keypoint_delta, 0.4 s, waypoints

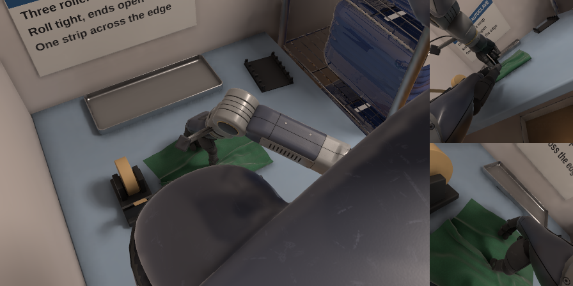R -51 776 591, 3 100 -5, -57 6 82, 51, tips 15 14 124, 24 80 125, 6 79 125, -10 40 65, -21 39 59. L 51 805 444, -24 90 36, 51 44 -74, 29, tips 55 -104 74, 27 -144 97, 5 -153 102, -18 -145 97, -40 -123 85. Base. Camera 1643, -3 78 62, 100 3 0

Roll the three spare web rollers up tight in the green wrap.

R500501500503499496497499504t500500500i500500501m500502501r500500501l500500500 L489511505499498502506502497t500500500i500500500m500500500r500500500l500501501 B500500500
